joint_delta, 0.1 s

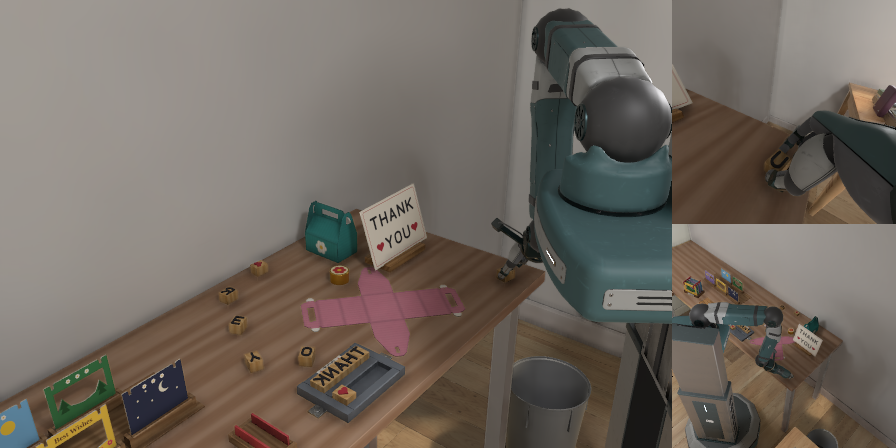R joints 88 78 117 -61 44, 113 -446 24, 43 -26 -86, -52 -85 0, 17, tips 16 25 124, 16 70 125, 6 44 70. Torso joints 829. Base. Camera 347 900 811, 9 -89 -45, -100 -9 -3

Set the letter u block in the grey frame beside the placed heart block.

R493466496586380485t501505499i500493499m500500497 B500500500
